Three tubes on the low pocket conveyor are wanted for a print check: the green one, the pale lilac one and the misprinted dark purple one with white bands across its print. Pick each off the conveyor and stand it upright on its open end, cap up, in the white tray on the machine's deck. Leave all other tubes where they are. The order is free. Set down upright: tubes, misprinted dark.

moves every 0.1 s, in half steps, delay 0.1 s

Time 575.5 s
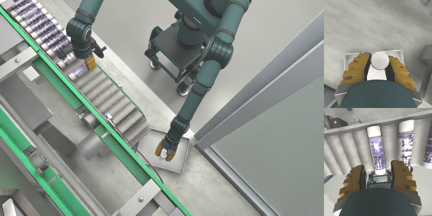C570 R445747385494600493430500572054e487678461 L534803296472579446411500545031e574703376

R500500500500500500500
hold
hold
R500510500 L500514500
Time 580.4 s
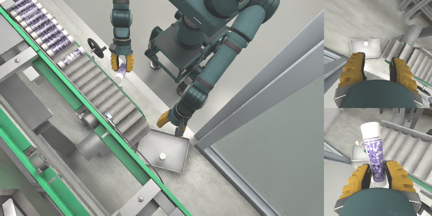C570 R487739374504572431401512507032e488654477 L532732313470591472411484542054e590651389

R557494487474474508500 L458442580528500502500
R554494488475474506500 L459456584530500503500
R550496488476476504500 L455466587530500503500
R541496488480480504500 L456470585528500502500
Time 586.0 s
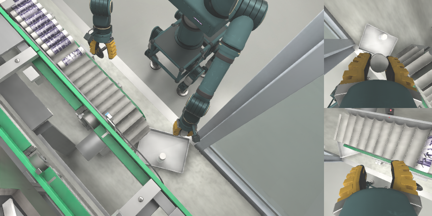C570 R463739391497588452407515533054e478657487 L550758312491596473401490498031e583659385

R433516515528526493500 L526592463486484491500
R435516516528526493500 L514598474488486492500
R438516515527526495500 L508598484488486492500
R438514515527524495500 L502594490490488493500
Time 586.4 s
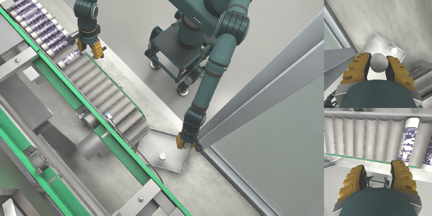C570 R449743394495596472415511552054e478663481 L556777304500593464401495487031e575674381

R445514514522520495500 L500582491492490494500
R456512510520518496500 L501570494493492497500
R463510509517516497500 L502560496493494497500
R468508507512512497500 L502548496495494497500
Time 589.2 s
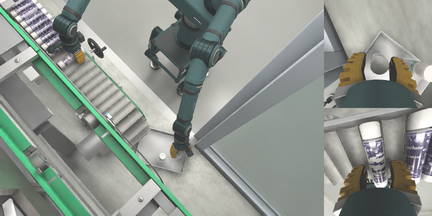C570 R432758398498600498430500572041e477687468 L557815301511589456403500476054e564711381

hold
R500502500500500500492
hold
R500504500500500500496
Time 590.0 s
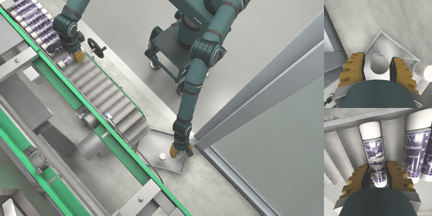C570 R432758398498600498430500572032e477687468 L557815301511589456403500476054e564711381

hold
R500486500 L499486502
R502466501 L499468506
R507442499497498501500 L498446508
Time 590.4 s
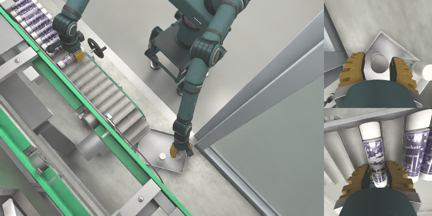C570 R432756398498600498430500572032e477686468 L557813301511589456403500476054e564710381

R515432496495494502500 L499432511
R535442486488486503500e503438532 L496414509504502502500
R558462479478478505500 L495402511505504503500
R569480475472474507504 L496398509506508505500
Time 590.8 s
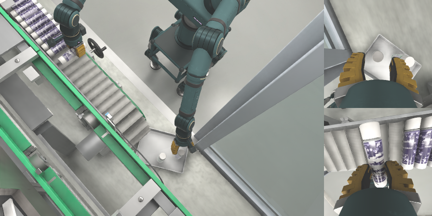C570 R437744396496599491425503566032e478675472 L556797303510590457403500477054e563695382

R570488473472474507500 L495396506510514507500
R573494472473474505500 L494394504512516508500
R570494473473474505500 L492398507512516508500
R567494474472474507500 L485402517514516509500
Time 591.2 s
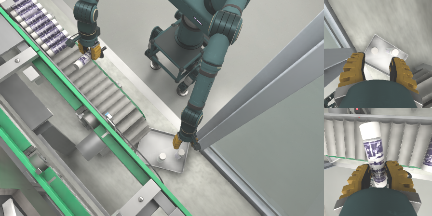C570 R453742391495595470414511549032e479664479 L555775305501592462401496487054e571674383

R571494471472474507500 L475402526514516509500e556430513
R570492473472474507500 L466410535514518509500e547438517
R570494473472474507500 L460414543515518509500
R570494473471472506500 L453420553515518509500
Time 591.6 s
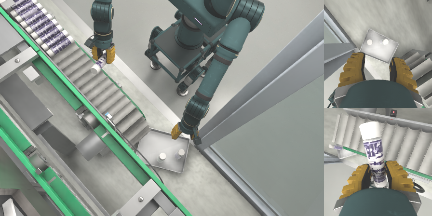C570 R468740385497587451405513529032e480658482 L549754311491595471400490499054e582659386

R571494471472472507500 L450426556515518509500
R568494472472474507500 L447432557515520509500
R571494471472474507500 L444434560515520511500
R569494475473474505500 L444440562514518509500
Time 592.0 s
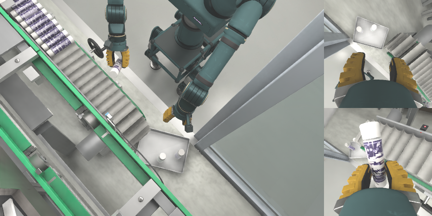C570 R483739379505575434401512507032e482656482 L538738323481597484402483511054e588649391

R569494475473474505500 L442442563514516509500
R565494475475476506500 L440442563514516509500
R560494475477478507500 L443442562514518509500
R553496481480480506500 L447446561514518509500
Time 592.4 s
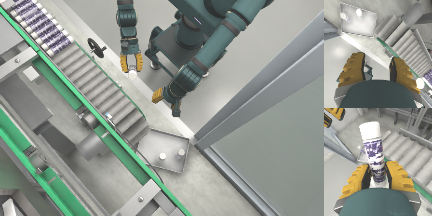C570 R497737373515562423401506486032e484656479 L526726337473596496406475521054e589643396

R543496484483484503500e512502484 L453454553512514508500
R535498487486486502500e509504485 L457460546510512507500
R527498488490490502500e506504487 L465466537508510506500
R514500493495494502500e503504495 L472472531506508505500
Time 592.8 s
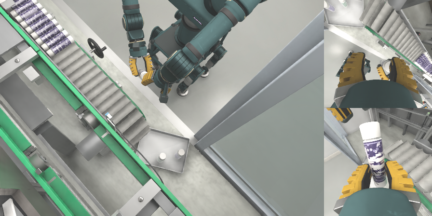C570 R506737370522553418403501474032e487657475 L516716348468595506410468529054e589640399

R505498498497498501500e501502498 L477478525505508504500
L489488515504504502500
hold
hold
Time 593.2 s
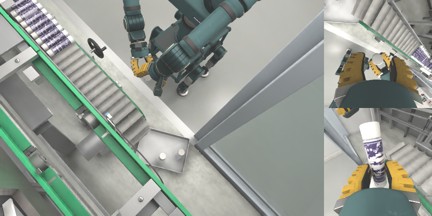C570 R507736369523551417404500473032e487657474 L512712353467594510412465531054e589639401

hold
L496516509
L493532519
L493542525
L494542526
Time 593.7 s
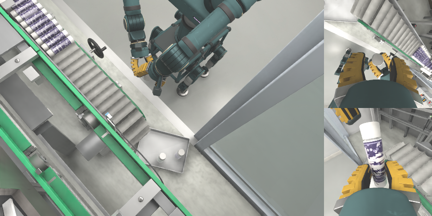C570 R507736369523551417404500473031e487657474 L512715354467594510412465531054e588639400

L495538524
L495532520
L496520514
L498510508
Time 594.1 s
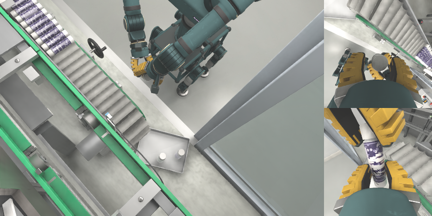C570 R507736369523551417404500473031e487657474 L511724360467594510412465531054e587640400

L499504502
hold
L500500500500500500471
L500500500
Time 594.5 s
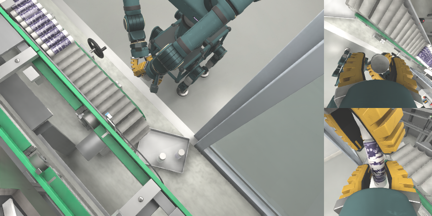C570 R507736369523551417404500473031e487657474 L510725360467594510412465531054e586640400

hold
hold
hold
L500500500500500500493
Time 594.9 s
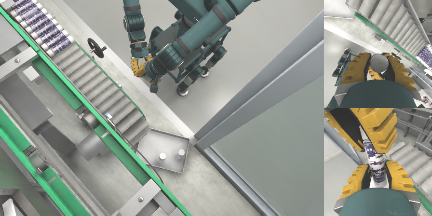C570 R507736369523551417404500473031e487657474 L510725360467594510412465531031e586640400

hold
hold
R500500500500500500525
hold
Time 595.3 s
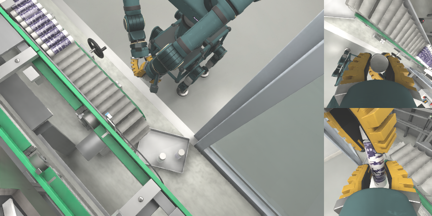C570 R507736369523551417404500473031e487657474 L510725360467594510412465531030e586640400

L500502500500500500506
hold
L500500500
hold
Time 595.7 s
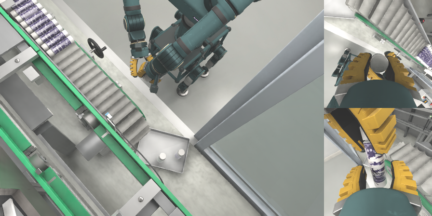C570 R507736369523551417404500473054e487657474 L510725360467594510412465531030e586640400

R498498504 L503500499
R494490517 L511508490498498499500
R490478535 L522516477495496496500
R484468552 L534526465492494494504
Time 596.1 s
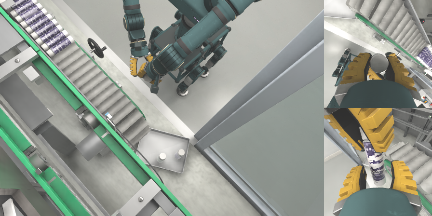C570 R507736371523551417404500473054e487656476 L511726360467594510411465531030e587640400

R479460565 L544536452485492493500
R472460575 L556546440484488492500
R469460581 L564552433482488492500
R470464574 L565554431482488492500
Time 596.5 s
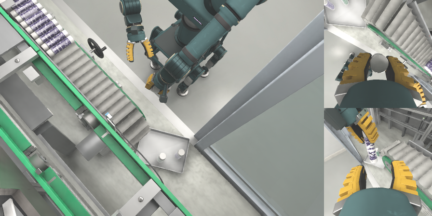C570 R502728384523551417404500473054e483649490 L520733350471596499408473528030e587641398

R471466568 L565556431480486491505
R476472557e478498576 L563560435480486491500
R477476549e494490561 L563566435480486491500
R484482539e507482541 L556574440482486492500
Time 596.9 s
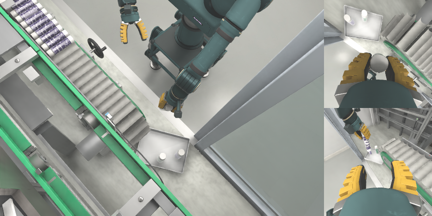C570 R496720399523552417404500473054e478647508 L534745335478596484404482522030e587646394

R488488530 L549582448482488492500
R492494516 L540590457482488492500
R497498505 L532598464484488492500
L521604474485490493500
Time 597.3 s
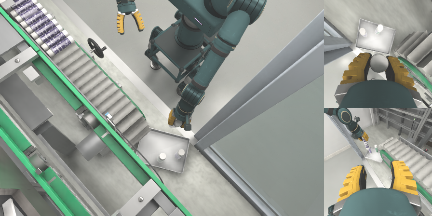C570 R493717406523551417404500473054e480643515 L545763324487594470401491514030e580655389

L515606483485492493500
L509600491487492494500
L505592494489494495500
L503580495493494497500
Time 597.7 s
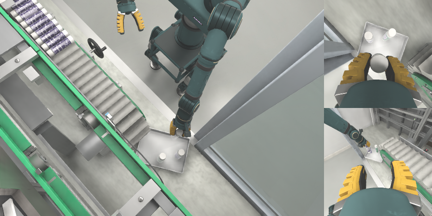C570 R493717406523551418404500473054e480643515 L549785319494592460400497508030e568672385

L502570496493494497500
L502556496495496497500
L501540498495498497500
L503524499
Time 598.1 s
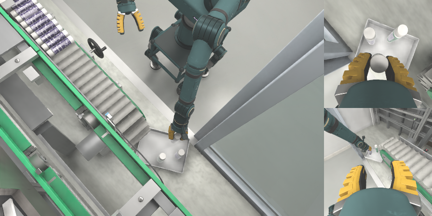C570 R493717406524551418404500473054e480643515 L550800318497590456400499505030e560686385

hold
hold
hold
L500514500
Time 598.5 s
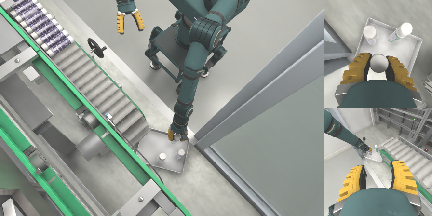C570 R493717406524551418404500473054e480643515 L550803318498589454400500504030e559689386

L500528500
L500538500
L500538500
L500532500
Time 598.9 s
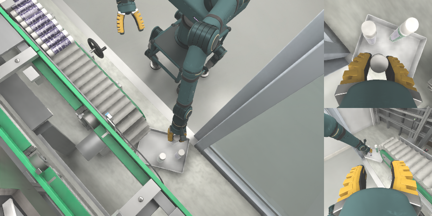C570 R493717406524551418404500473054e480643515 L550809318498589455400500504030e558693385

L499524502
L500516500
L502512501
L500506500
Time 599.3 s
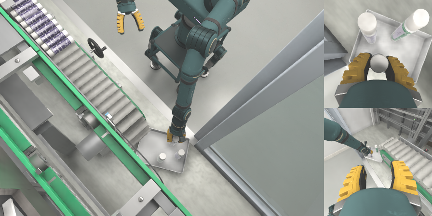C570 R493717406524551418404500473054e480643515 L550814318498589455400500504030e558699385

L500504500500500500525
hold
hold
L500504500
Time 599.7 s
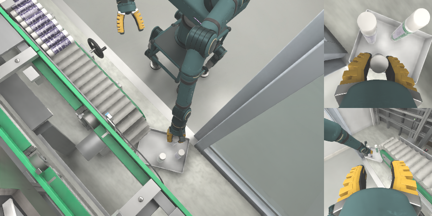C570 R493717406524551418404500473054e480643515 L550814318498589454400500505030e558699385

hold
hold
hold
hold
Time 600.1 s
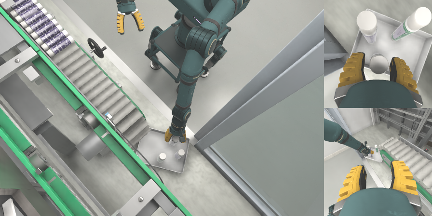C570 R493717406524551418404500473054e480643515 L550815318498589454400500504055e558700385

hold
L501484503
L500466504
L498446508
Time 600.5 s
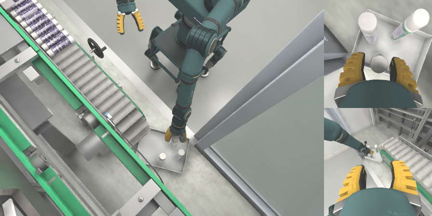C570 R493717406524551418404500473054e480643515 L550813318498589454400500504055e558698385

L499432511
L501420512
L500416513
L501424512
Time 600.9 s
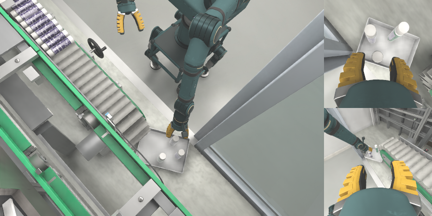C570 R493717406524551418404501473054e480643515 L550797321498589454400500505055e558685387

L502436510
L501450507
L499460506
L498478504
